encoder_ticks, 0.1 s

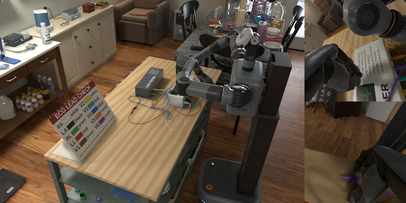R joints 66 100 -96 111 -76 89 48, 295 -395 8, -2 -32 -95, -93 35 -10, 11, tips 17 27 107, 26 66 109, 6 44 75, -13 40 66. L joints 89 16 -76 91 76 -52 22, 472 -264 126, -1 0 -100, -28 96 1, 0, tips 16 -41 122, 24 -52 125, 6 -51 125, -13 -51 121. Torso joints 570. Base. Camera 177 1485 1129, 24 -79 -57, -96 -28 0
2797,3180,959,3314,1179,3064,2593,11,17,27,107,26,66,109,6,44,75,-13,40,66,3065,2233,1184,3079,2917,1456,2301,0,16,-41,122,24,-52,125,6,-51,125,-13,-51,121,570,0,0,2048

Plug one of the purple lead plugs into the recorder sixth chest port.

2792,3174,957,3309,1176,3057,2593,11,17,26,108,26,66,108,6,43,75,-13,40,65,3066,2233,1184,3079,2917,1456,2301,0,16,-43,121,24,-50,125,6,-50,124,-13,-51,121,570,0,0,2048
